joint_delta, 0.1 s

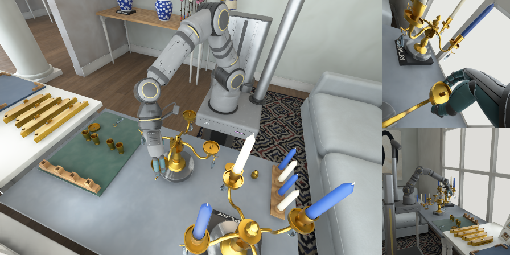R joints 44 25 23 98 31 42 -74, 521 -106 194, -2 2 -100, 87 49 -1, 49, tips 13 8 104, 20 69 106, 6 69 105. Torso joints 526. Base. Camera 791 60 656, -69 -20 -70, -34 94 7

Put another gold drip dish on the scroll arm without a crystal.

R501502501502501496497485t501511499i499494500m500495499 B500500500
